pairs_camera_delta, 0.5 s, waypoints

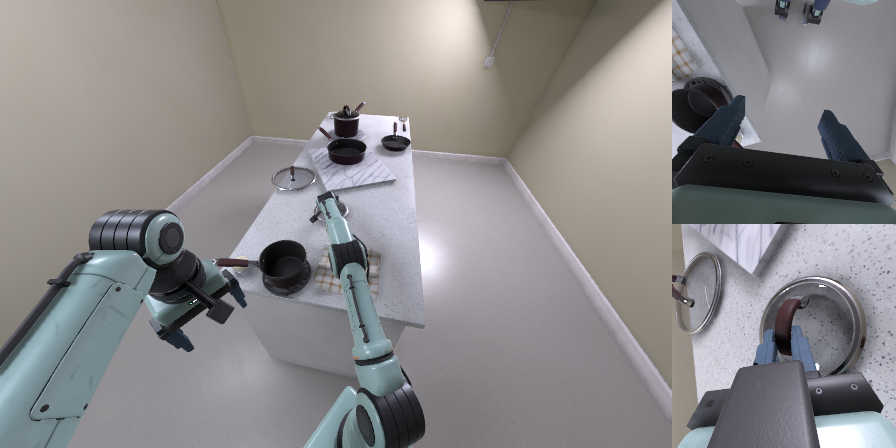R -36 -88 1050, -1 -3 100, 86 52 3, 21. L -224 177 414, 0 72 69, -67 52 -54, 94. Camera 1623, 0 -72 -69

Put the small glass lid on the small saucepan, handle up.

R: position x=+3 y=-20 z=-41 rotation rx=+0.0 ry=+0.4 rz=-0.6 grip=-10 | L: position x=+0 y=+0 z=+0
